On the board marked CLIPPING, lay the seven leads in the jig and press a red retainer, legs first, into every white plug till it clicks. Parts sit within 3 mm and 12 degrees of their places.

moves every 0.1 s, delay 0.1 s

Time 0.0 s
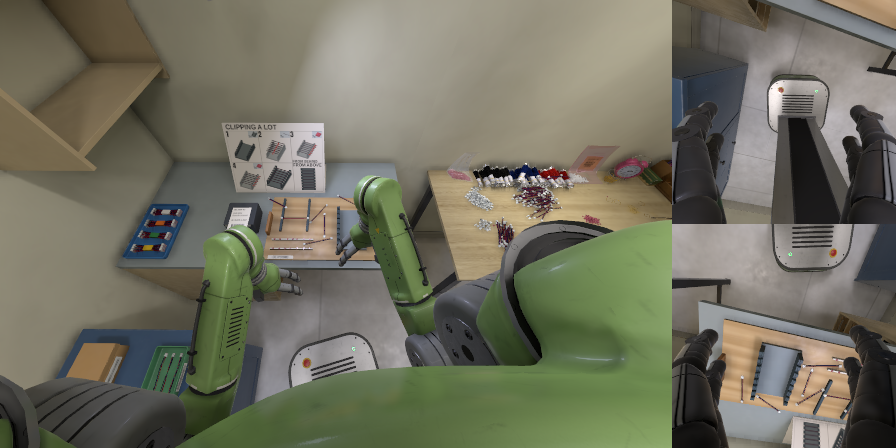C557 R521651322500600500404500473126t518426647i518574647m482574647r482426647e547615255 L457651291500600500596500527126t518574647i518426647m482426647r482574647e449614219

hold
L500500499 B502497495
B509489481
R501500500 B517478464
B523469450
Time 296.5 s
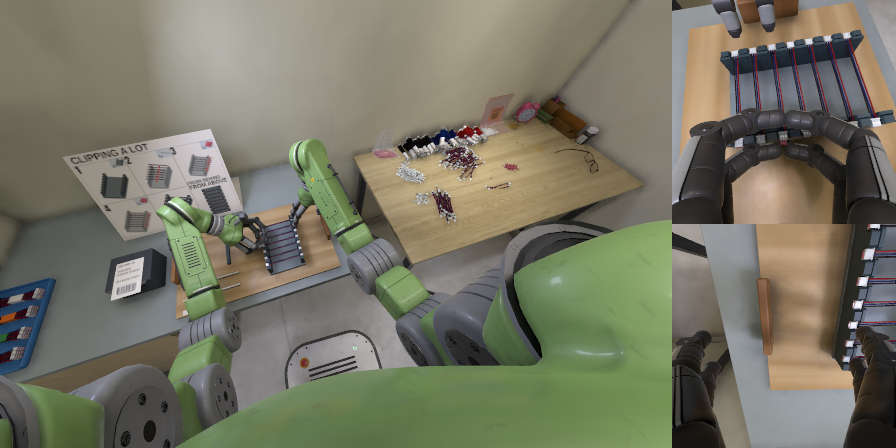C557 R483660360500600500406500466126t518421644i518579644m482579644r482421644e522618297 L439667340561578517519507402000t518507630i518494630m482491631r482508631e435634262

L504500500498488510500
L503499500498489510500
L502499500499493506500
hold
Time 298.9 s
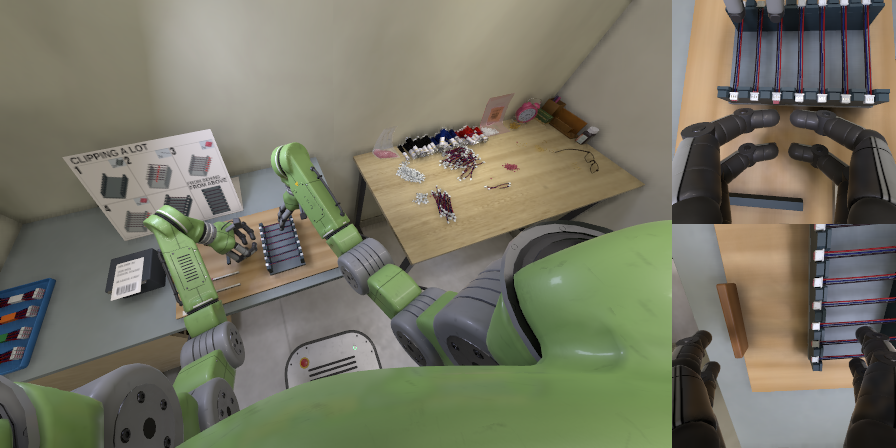C557 R470660355501600500404501471126t518421644i518579644m482579644r482421644e517617296 L428667333545586524535508407008t518512631i518488631m482487631r482512631e438636255

R455500481500503501500 L464506462497501501500
R460502483500502501500 L465506462496501501500
R475510489 L468506466496501501500
R489517495 L473507471495501501500
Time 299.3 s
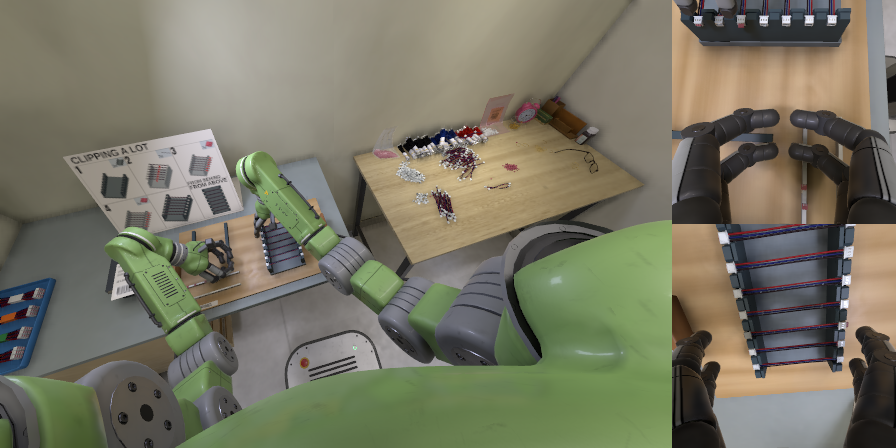C557 R452661348501600500403501475126t518421644i518579644m482579644r482421644e507616296 L413670317545587521534505406008t518512631i518488631m482487631r482513631e436634249

R498516498 L480508478
R501509499 L487507485497500500500
R502504499 L493503492
Re501502500 Le499491500
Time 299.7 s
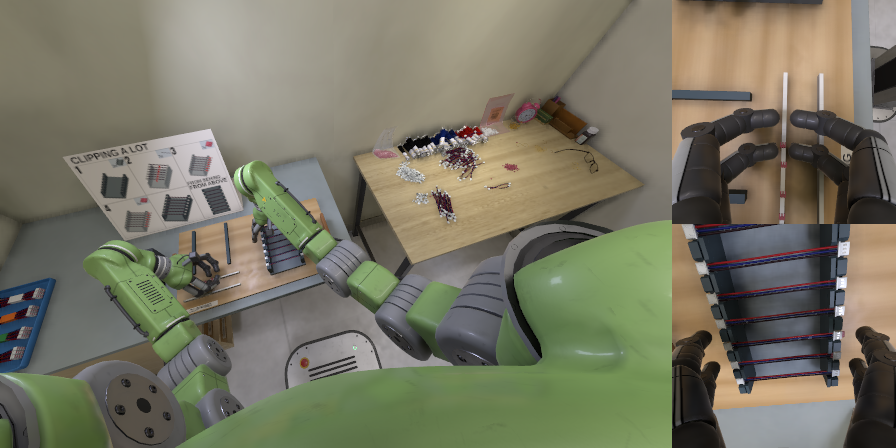C557 R450667347501600500403501475126t518421644i518579644m482579644r482421644e506618296 L405674308546587517534500406008t518512631i518488631m482487631r482513631e434631247

hold
hold
hold
R501499500
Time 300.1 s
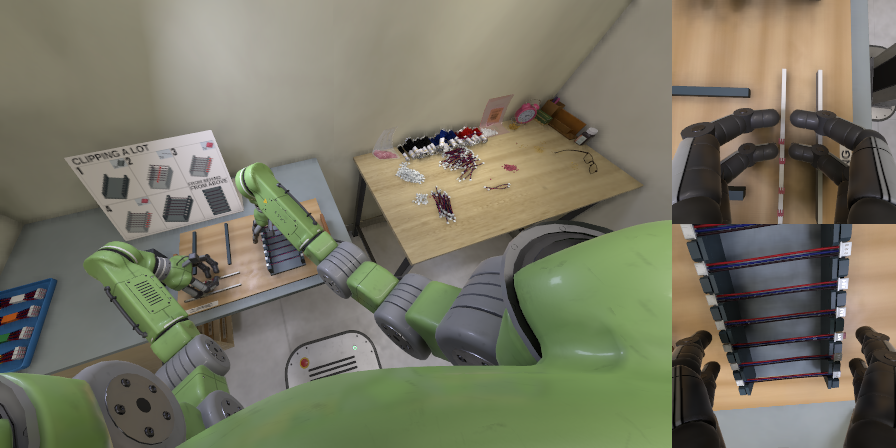C557 R450668347500600500403500475126t518421644i518579644m482579644r482421644e506620295 L405674308546588516534500406008t518512631i518488631m482487631r482513631e433630247

hold
hold
hold
hold
hold
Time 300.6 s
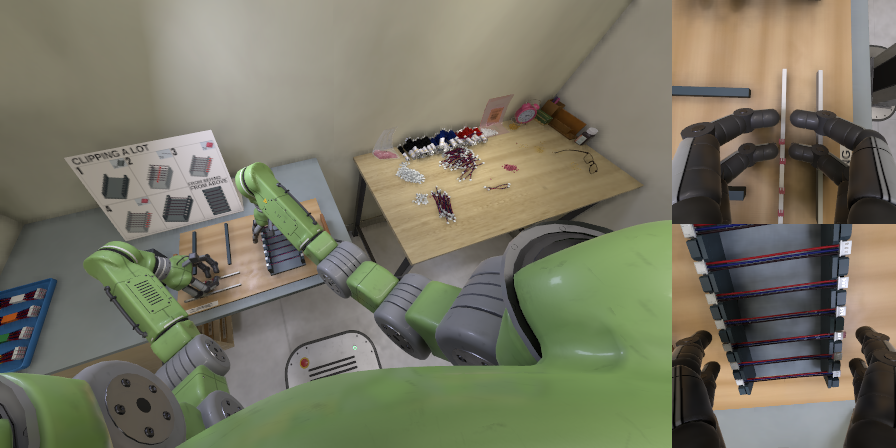C557 R450668347500600500403500475126t518421644i518579644m482579644r482421644e506620295 L405674308545588516534500406008t518512631i518488631m482487631r482513631e433630247

hold
hold
hold
hold
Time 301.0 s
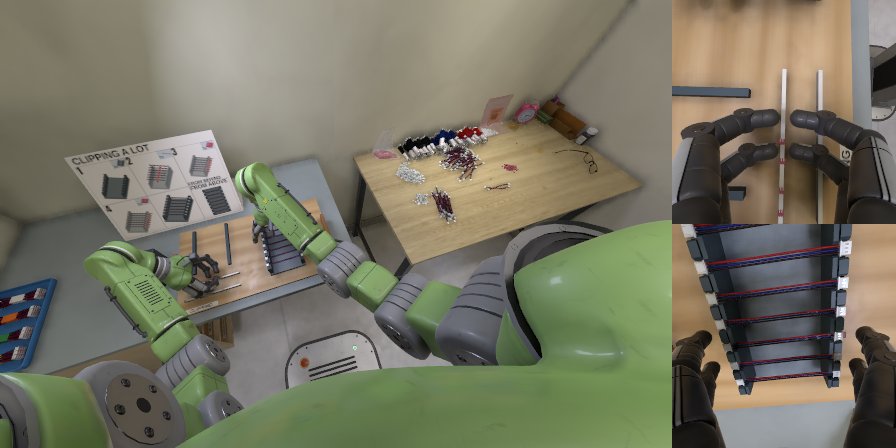C557 R450668347500600500403500475126t518421644i518579644m482579644r482421644e506620295 L405674308545588516534500406008t518512631i518488631m482487631r482513631e433630247

hold
hold
hold
hold
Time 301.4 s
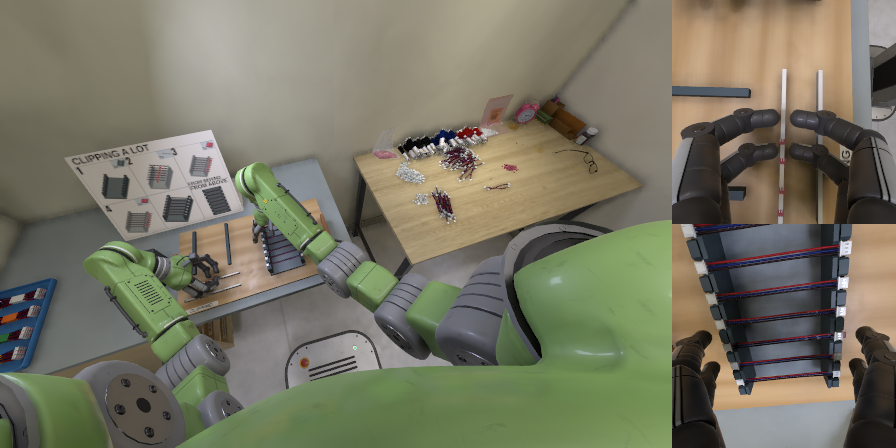C557 R450668347500600500403500475126t518421644i518579644m482579644r482421644e506620295 L405674308545588516534500406008t518512631i518488631m482487631r482513631e433630247

hold
hold
Rt500508503i500494502m500492502r500505503 L501501500500502501500
Rt500514503i500488502m500487502r500511503 L501503500500503501500
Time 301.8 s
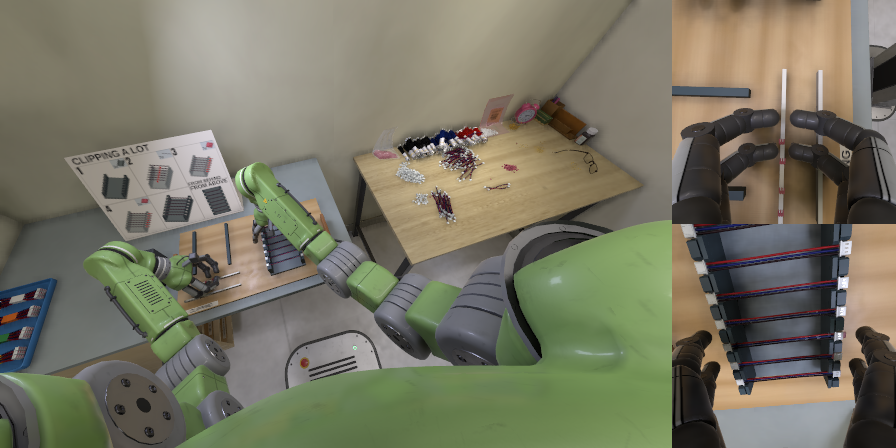C557 R450668347500600500403500475126t518421644i518579644m482579644r482421644e506620295 L405674308545588516534500406008t518512631i518488631m482487631r482513631e433630247

Ri500489502r500512502 L501503500500502500500
Rt500505501i500493501r500511501 L500503500500502500500
Rt500493499i500494500m500499500r500505500
Rt500494500i500493502m500492502r500506502
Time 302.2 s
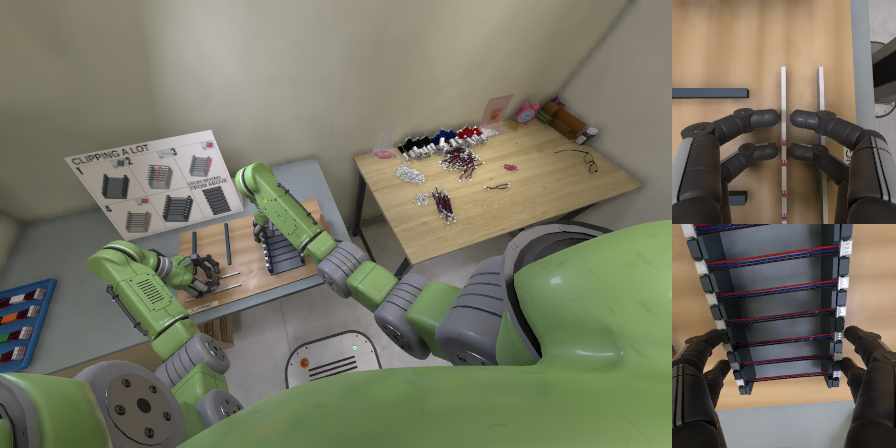C557 R450668347500600500403500475119t518432646i518568646m482568646r482433646e506620295 L404676309546588514530500405008t518512631i518488631m482487631r482513631e433630248

Rt500506503i500477504m500476504r500522504
Rt500521505i500462503m500461502r500538503
Rt500524504i500457500m500456500r500544501
Ri500458500r500545501 L502499499
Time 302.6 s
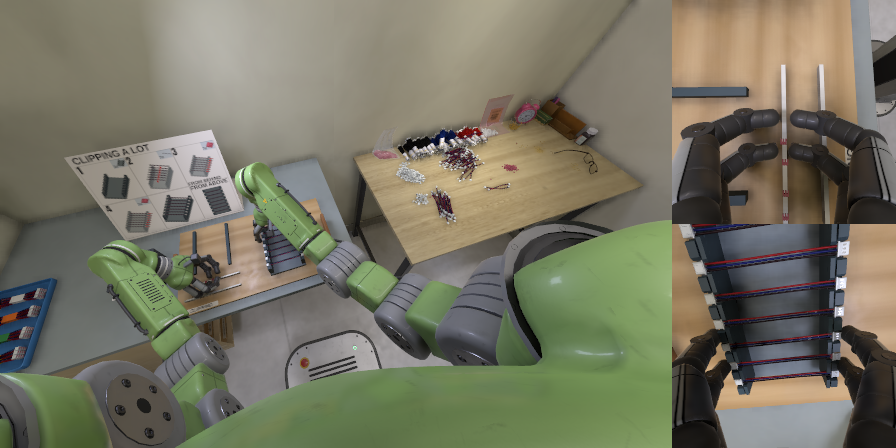C557 R450668347500600500403500475116t518431648i518563647m482564647r482434647e506620296 L404676309546588514530500405008t518512631i518488631m482487631r482513631e433630248

Ri500460500
Rm500457500
hold
hold
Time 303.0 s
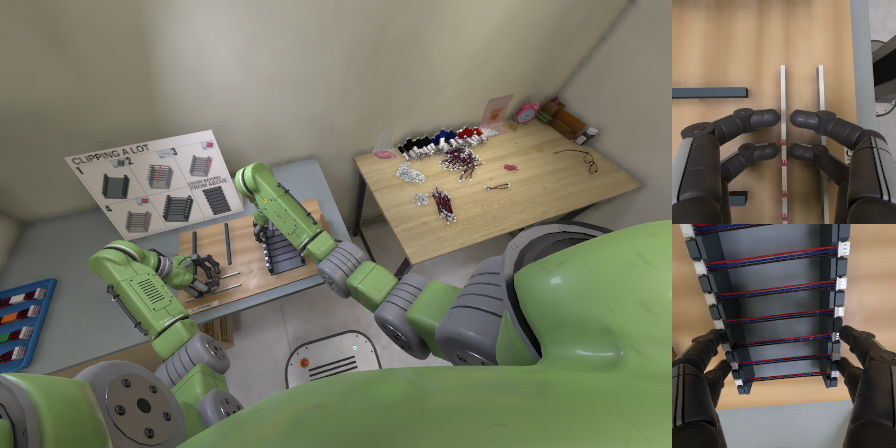C557 R450668347500600500403500475114t518432648i518562648m482564647r482434647e506620296 L405676309546588514530500405008t518512631i518488631m482487631r482513631e433630248

Rt500510502i500480502m500478502r500523503 Lt500494500i500505500m500505500r500495500
Rt500501500i500500501m500500501r500500501
Rt500499500i500501500m500501500r500499500 Lt500494500i500505500m500505500r500495500
Rt500499500i500501500m500501500r500499500 L501498500t500496500i500505500m500505500r500495500
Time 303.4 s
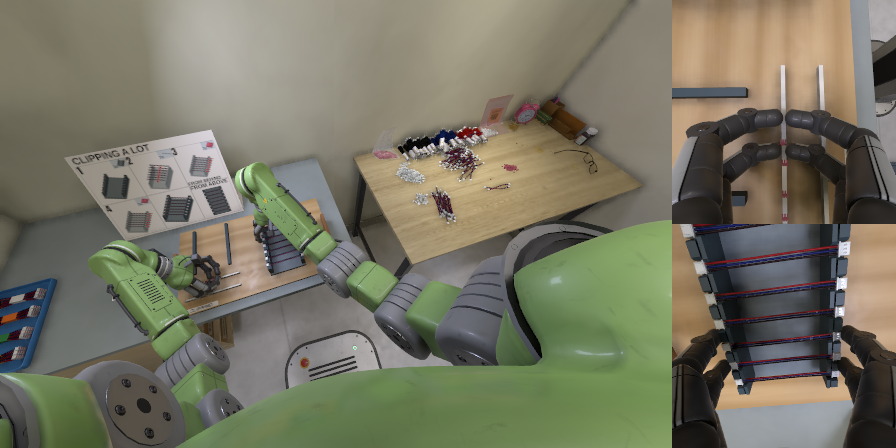C557 R450668347500600500403500475117t518431647i518564648m482566647r482433647e506620296 L405676309546588514530500405000t518507631i518492631m482491631r482509631e433630248

Rt500498500i500500501m500501500r500498500 L501491500t500500499i500502499m500502499r500498499
Rt500497500i500501501m500501501r500498500 L503484501t500500498i500503497m500503497r500496497
Rt500492498i500509499m500509499r500492499 L511480507
R502498499t500493497i500512496m500511497r500491497 L521479514500501499500m500503498
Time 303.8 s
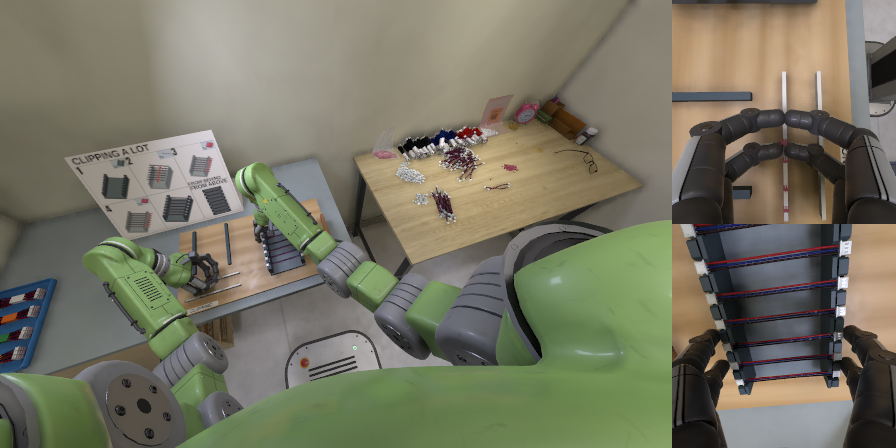C557 R450668347500600500403500475123t518428647i518567648m482569647r482430647e506620296 L405672309545588514530500405000t518507630i518494630m482491631r482508631e433628248

R502490499m500508497 L531485522501502497500i500502499
R504483500 L538494528501504494500
R516482503i500502499 L540499531502506491500r500497498
R532485506 L540500531503507489500
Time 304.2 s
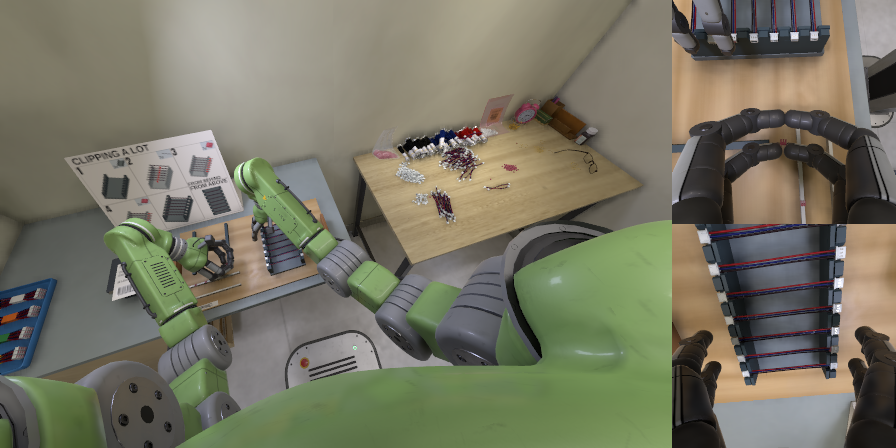C557 R452663348500600501403500475126t518422644i518578644m482578644r482422644e506619296 L419667320551585513525499403000t518507630i518494630m482491631r482508631e434628252

R545491508500499500500 L539500527503506489500
R553497509500497500500 L537500522503505492500
R554500509499496499500 L531500516502502496500
R548500508499495499500 L523500510501500498500
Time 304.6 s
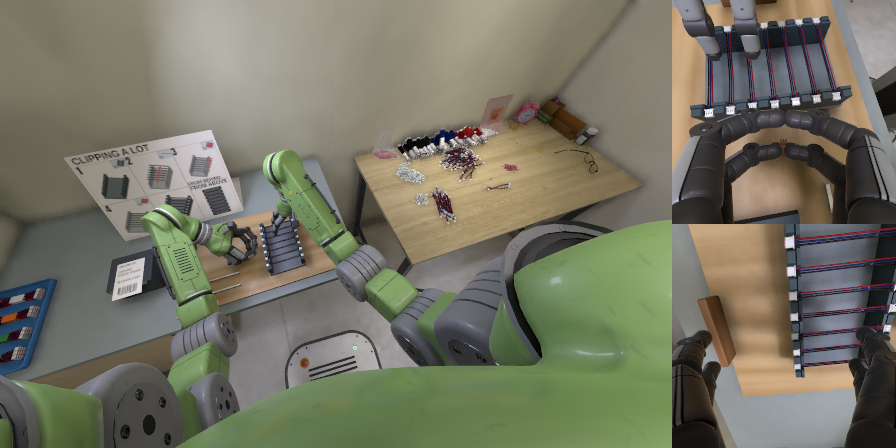C557 R471661351499600501404499472126t518421644i518579644m482578644r482422644e516621294 L435667331563577510517500401000t518507630i518494630m482491631r482508631e434632259

R536500506500495499500 L514500505
R525500505500496499500 L508500502
R513500502
hold
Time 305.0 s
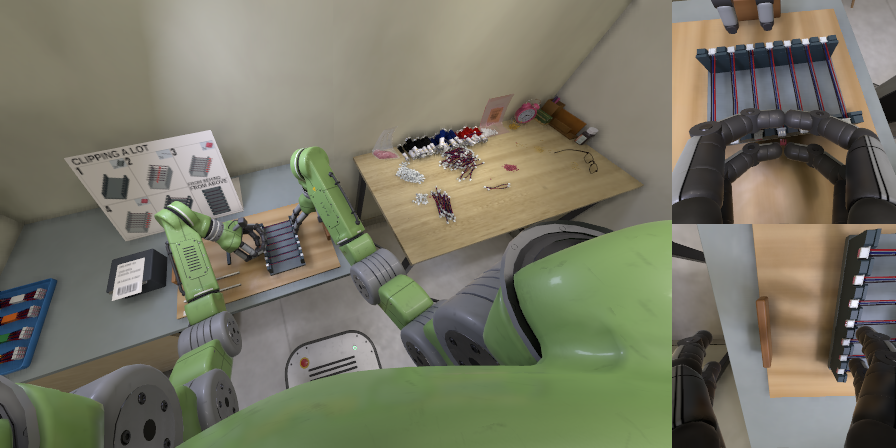C557 R484661355500600500406500466126t518421644i518579644m482578644r482422644e524621292 L440668334563577511517500401000t518507630i518494630m482491631r482508631e436634260

hold
hold
hold
hold
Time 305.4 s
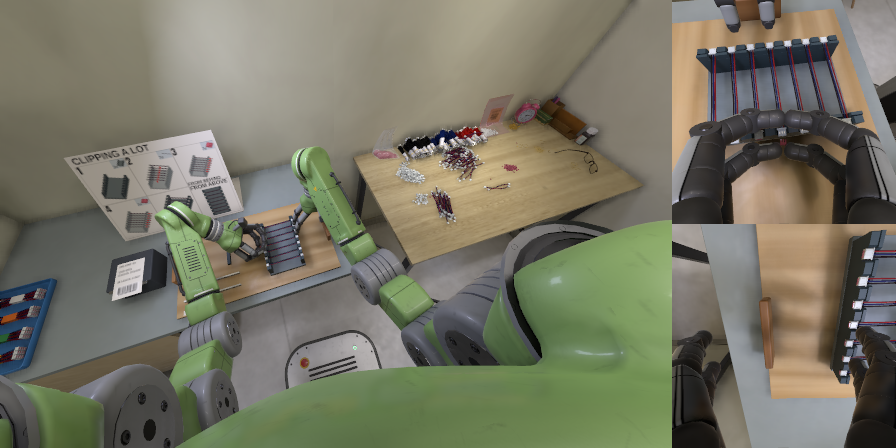C557 R485661354500600500406500466126t518421644i518579644m482578644r482422644e524621292 L440668334564576511517500401000t518507630i518494630m482491631r482508631e436634260

hold
hold
hold
hold
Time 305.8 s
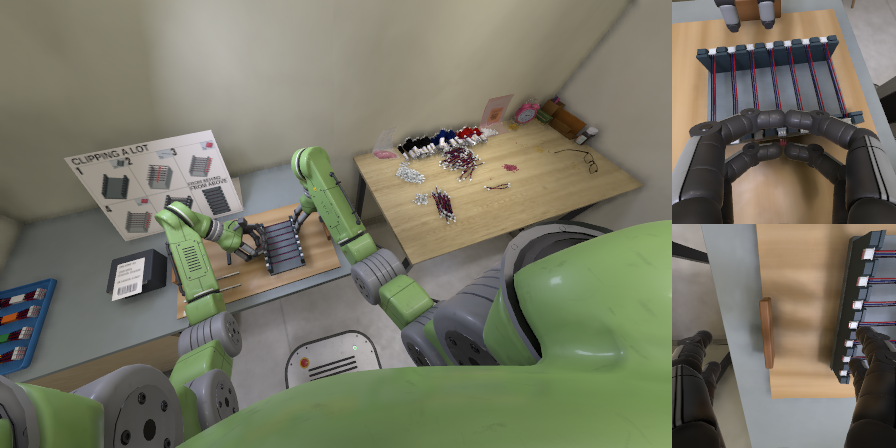C557 R485661354500600500406500466126t518421644i518579644m482578644r482422644e524621292 L440668334564576511517500401000t518507630i518494630m482491631r482508631e436634260

hold
L502499499500499500500
L502499499500498500500
L503500500
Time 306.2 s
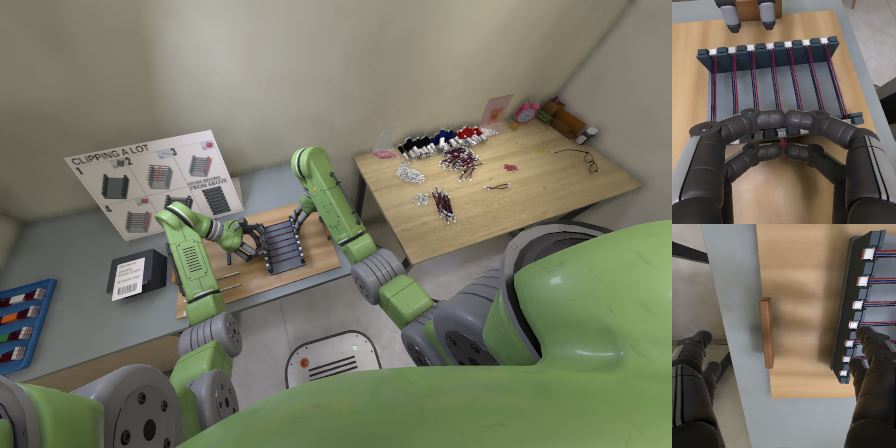C557 R485661354500600500406500467126t518421644i518579644m482578644r482422644e524621292 L441668334564576511518500402000t518507630i518494630m482491631r482508631e436634259

hold
L502499500
hold
L501499500
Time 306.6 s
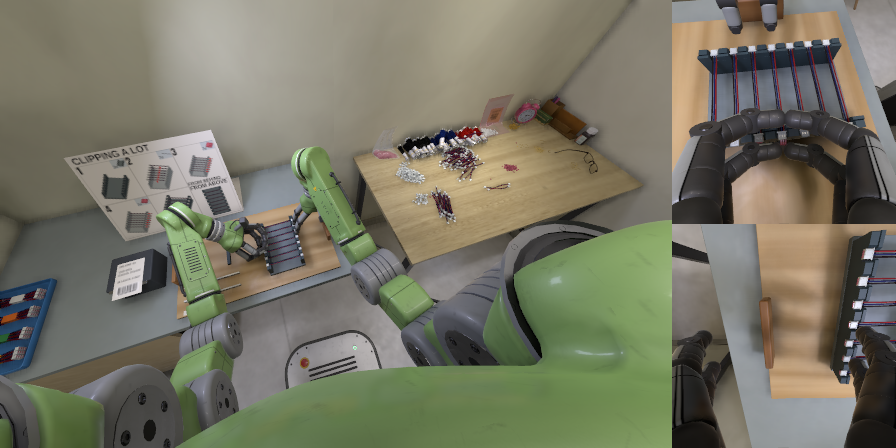C557 R485661354500600500406500466126t518421644i518579644m482578644r482422644e524621292 L441668334563576512519500402000t518507630i518494630m482491631r482508631e436635259

hold
L501499500
hold
hold
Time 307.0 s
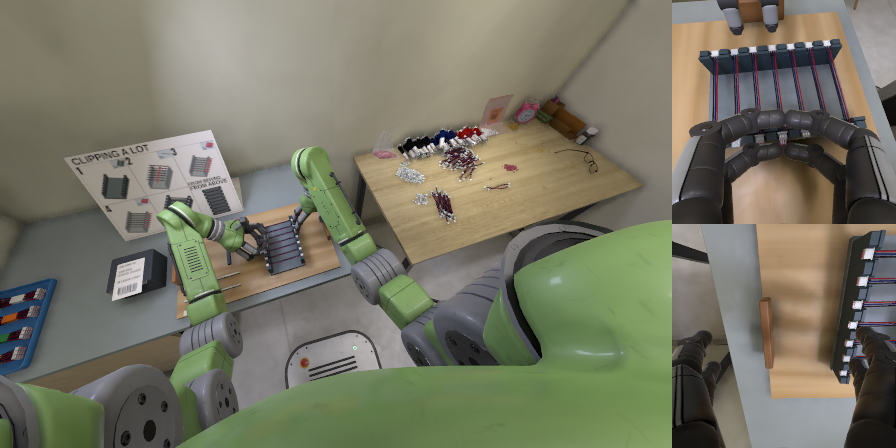C557 R485661354500600500406500467126t518421644i518579644m482578644r482422644e524621292 L441668334563576512519500402000t518507630i518494630m482491631r482508631e436635259

hold
hold
hold
hold
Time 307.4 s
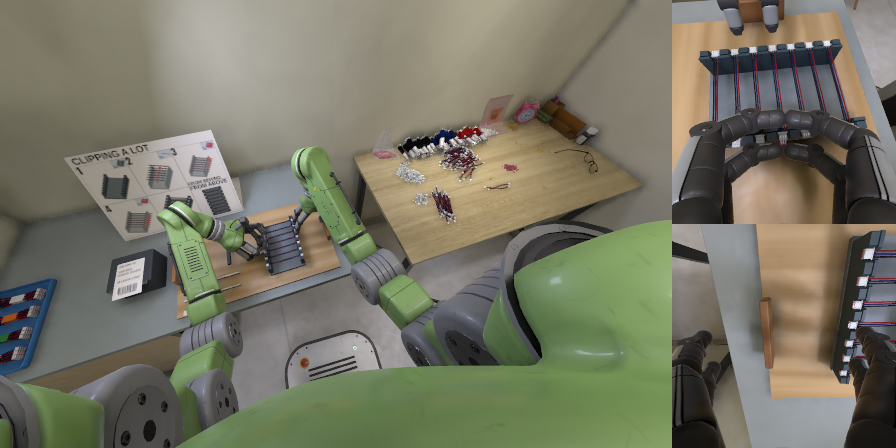C557 R485661354500600500406500467126t518421644i518579644m482578644r482422644e524621292 L441668334563576512519500402000t518507630i518494630m482491631r482508631e436635259

hold
hold
hold
hold
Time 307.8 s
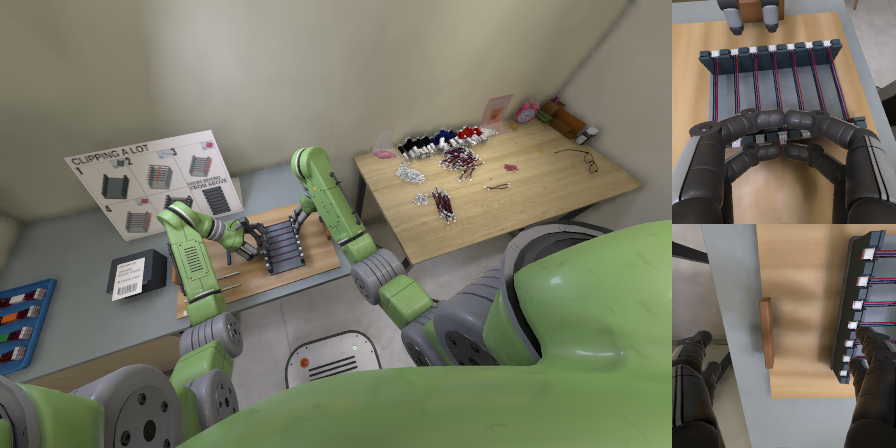C557 R485661354500600500406500467126t518421644i518579644m482578644r482422644e524621292 L441668334563576512519500402000t518507630i518494630m482491631r482508631e436635259

hold
L502500500499495505500
L503500500498490509500
L504499500497489511500
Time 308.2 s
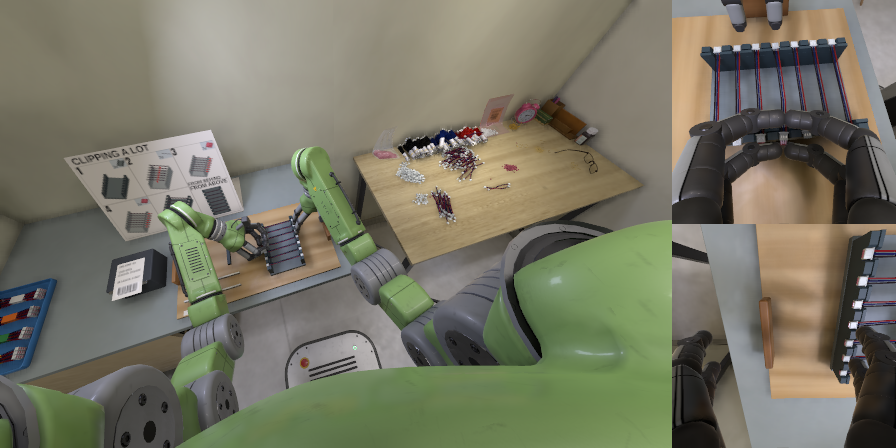C557 R485661354500600500406500467126t518421644i518579644m482578644r482422644e524621292 L441668335559579514524499403000t518507630i518494630m482491631r482508631e437635259

L504499500498490511500
L503499500499494507500
hold
hold
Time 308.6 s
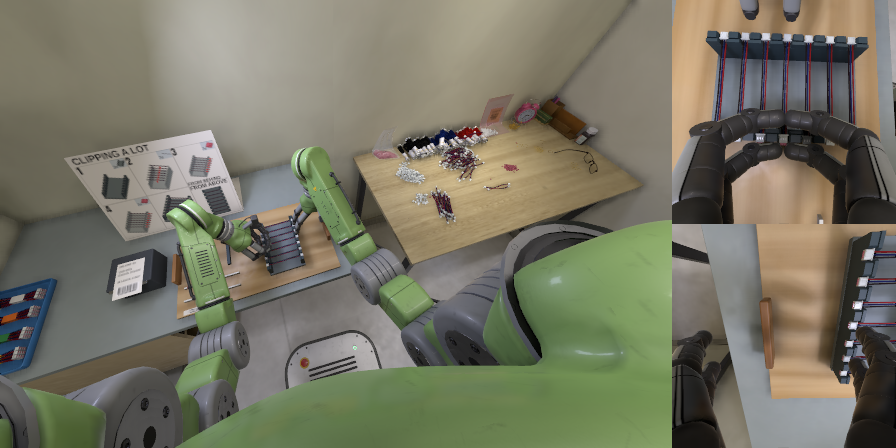C557 R485661355500600500406500466126t518421644i518579644m482578644r482422644e524621292 L442668335547587518535501406000t518507630i518494630m482491631r482508631e440637256

hold
hold
hold
hold
